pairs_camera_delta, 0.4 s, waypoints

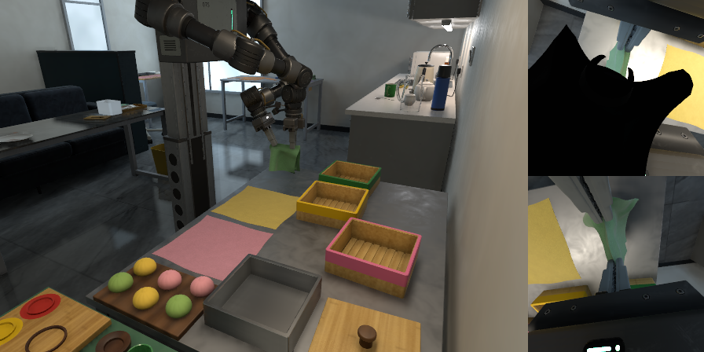R 117 -123 1369, 2 93 38, 39 -35 85, 3. L 42 -137 1399, 45 88 16, -39 35 -85, 2. Base. Camera 548, -1 -93 -38

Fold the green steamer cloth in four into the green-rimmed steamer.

R: position x=+0 y=+0 z=+0 rotation rx=+0.0 ry=-0.1 rz=+0.0 grip=+1 | L: position x=+0 y=+0 z=+0 grip=+2
